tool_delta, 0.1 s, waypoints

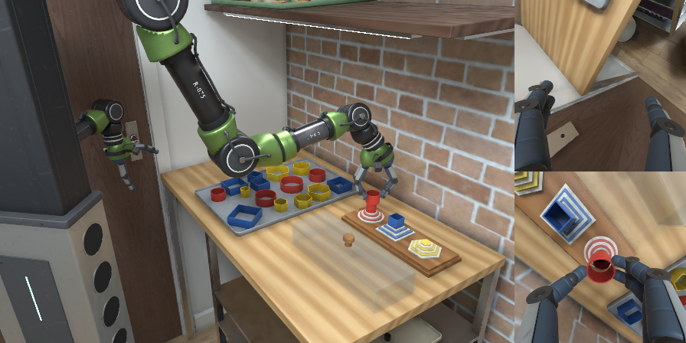R 305 582 1054, -1 100 0, -99 -1 10, 33, tips 0 -26 145, 12 24 147, -12 24 146. L -416 582 1289, 38 80 46, -42 60 -68, 126, tips 0 75 145, 12 -74 147, -12 -74 147. Base. Camera 682, -2 43 90, 100 4 0

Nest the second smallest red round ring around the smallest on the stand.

R499501529501500500486t500508498i500492498m500493498 L500500500500500500500 B500500500
